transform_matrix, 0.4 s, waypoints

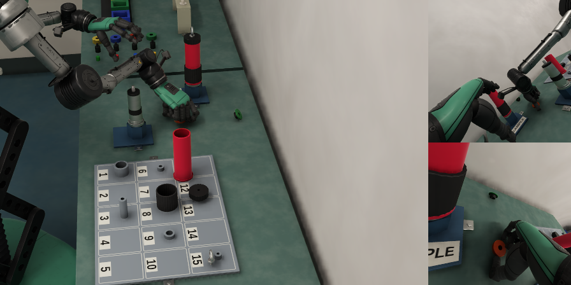R 450 -430 -11, 0 -4 -100, 12 -99 4, 26, tips 17 18 106, 17 75 108, 6 44 74, -10 40 66, -21 39 60. L 476 -207 160, 10 -71 -70, -9 70 -71, 96, tips 15 12 123, 21 -106 124, 4 -106 125, -12 -107 122, -28 -104 102. Base. Camera -990 -1535 1184, 68 46 -58, 56 -83 0
right matrix: 0.993 0.118 0.001 0.450 0.118 -0.992 -0.045 -0.430 -0.004 0.044 -0.999 -0.011; gripper: 0.026; thumb: 0.017 0.018 0.106; index: 0.017 0.075 0.108; middle: 0.006 0.044 0.074; ring: -0.010 0.040 0.066; little: -0.021 0.039 0.060
left matrix: -0.991 -0.091 0.098 0.476 -0.134 0.696 -0.706 -0.207 -0.004 -0.712 -0.702 0.160; gripper: 0.096; thumb: 0.015 0.012 0.123; index: 0.021 -0.106 0.124; middle: 0.004 -0.106 0.125; ring: -0.012 -0.107 0.122; little: -0.028 -0.104 0.102
base: 0.000 0.000 0.000

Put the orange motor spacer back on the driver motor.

right matrix: 0.993 0.118 0.001 0.450 0.118 -0.992 -0.046 -0.430 -0.005 0.046 -0.999 -0.012; gripper: 0.017; thumb: 0.017 0.024 0.106; index: 0.017 0.066 0.108
left matrix: -0.991 -0.092 0.098 0.477 -0.134 0.696 -0.706 -0.207 -0.003 -0.712 -0.702 0.159
